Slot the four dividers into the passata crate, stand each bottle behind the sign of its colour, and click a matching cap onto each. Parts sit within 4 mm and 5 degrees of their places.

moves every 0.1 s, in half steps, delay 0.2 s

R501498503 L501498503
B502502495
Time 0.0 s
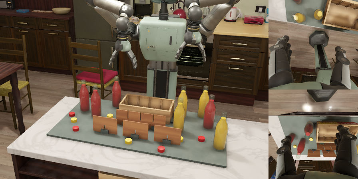C524 R485641654500600501599500483126t500425645i523574647m500574647r477574647e437554711 L578623637501600501402500518126t500576645i523426647m500426647r477426647e639545684

B508506482
B516512466
B523517451
B528521440
B531522435
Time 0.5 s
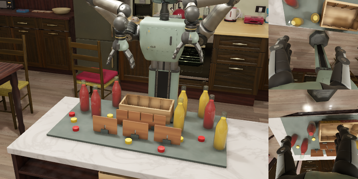C524 R479641654500600500597500474126t500425645i523574647m500574647r477574647e437554715 L570622629501600500404501527126t500576645i523426647m500426647r477426647e635545669

B531522434
B529521438
B525518446
B518514459
B511508475
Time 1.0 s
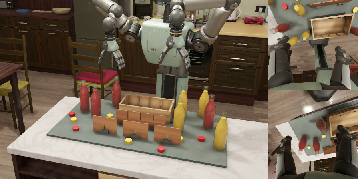C524 R465641655501600501587500451126t500425645i523574647m500574647r477574647e438554725 L546623608501600501413500550126t500576645i523426647m500426647r477426647e621545634

hold
hold
hold
hold
hold
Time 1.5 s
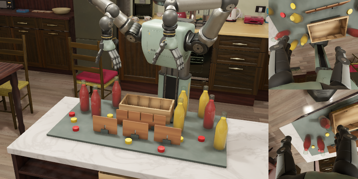C524 R463640656501600500586500448126t500425645i523574647m500574647r477574647e439554727 L543622607501600500415501552126t500576645i523426647m500426647r477426647e617545628

hold
hold
hold
L502498505
hold
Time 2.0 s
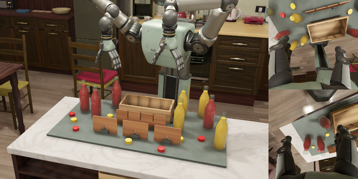C524 R463641656501600501586500448126t500425645i523574647m500574647r477574647e439554726 L543623606501600500415500552126t500576645i523426647m500426647r477426647e617545628

L502498501
R500490500e500492496 L502490501e496490498
R502476501e500478496 L502476501e496476498
R503462503e502464496 L501462503e496464498
R503452503e503456499 L501450503e496458500
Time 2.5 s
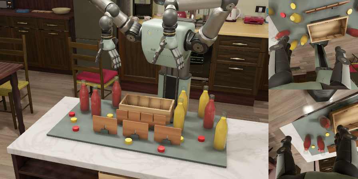C524 R463637656501600501586500448126t500425645i523574647m500574647r477574647e439552726 L543619606501600500415500552126t500576645i523426647m500426647r477426647e617542628

R501446503e503454497 L501444503e494454504
R501452503e502458496 L501452503e495458502
R501458503e500460496 L501458503e496460498
R501462503e500462496 L501462503e497462497
R500460500e500460496 L501460503e496460498
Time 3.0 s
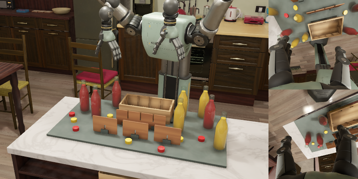C524 R463625656501600500586500448126t500425645i523574647m500574647r477574647e439540727 L543607606501600500415501552126t500576645i523426647m500426647r477426647e616530628

R502458501e500460496 L501458503e496460498
R503456503e500460496 L501458503e496460498
R501458503e500460496 L501460503e496460498
R501460503e500460496 L502460501e496460498
R501462503e500460496 L502460501e497460497
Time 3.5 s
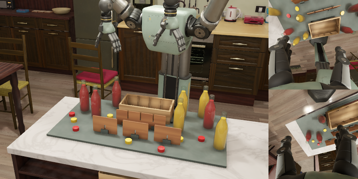C524 R463614656501600500586500448126t500425645i523574647m500574647r477574647e439529727 L543596607501600500415500552126t500576645i523426647m500426647r477426647e616519628

R501470503e496464494 L501470503e497464492
R502484501e497478492 L503484503e497478492
hold
hold
hold
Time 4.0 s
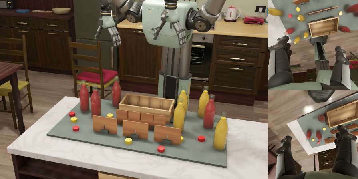C524 R463608656501600501585500448126t500425645i523574647m500574647r477574647e439521726 L543590606501600500415501552126t500576645i523426647m500426647r477426647e617512627

hold
L501500503
L496512498500498500500t500496500i500504500m500504500r500504500
R501498503 L494526495500496500500t500493500i500507500m500507500r500507500
L489540491500488500500t500490500i500510500m500510500r500510500
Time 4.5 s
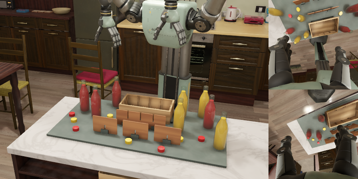C524 R463608656501600500586500448126t500425645i523574647m500574647r477574647e439521726 L543591606501600500415501552126t500575645i523427647m500427647r477427647e616513627

L486550487500478500500t500489500i500510500m500510500r500510500
L486548487498474499500t500491500i500511500m500511500r500511500
L489542491498472499500t500492500i500511500m500511500r500511500
L490538493498472499500t500494500i500511500m500511500r500511500
L491538491498472499500t500494500i500511500m500511500r500511500
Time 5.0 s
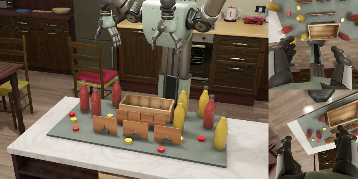C524 R463608655501600501585500448126t500425645i523574647m500574647r477574647e439521726 L539603603502600500406501534100t500561646i523443647m500443647r477443647e612518620

L491538491500472500500t500493500i500511500m500511500r500511500
L489538491500472500500t500492499i500511500m500511500r500511500
L489538491498472499500t500491499i500511500m500511500r500511500
L489538491499472497500t500491500i500512500m500512500r500512500e474516486
L489538491501472498500t500490500i500512500m500512500r500512500
